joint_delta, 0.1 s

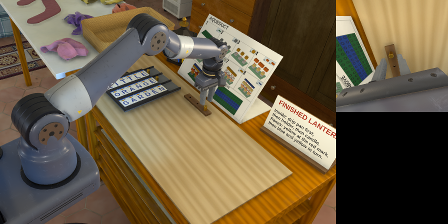R joints 3 72 38 0 71 93, 699 -37 71, -1 0 -100, -99 10 1, 30. Torso joints 539. Base. Camera -182 -664 878, 56 53 -64, 72 -69 6

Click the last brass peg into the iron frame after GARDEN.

R504505498498496497500 B500500500
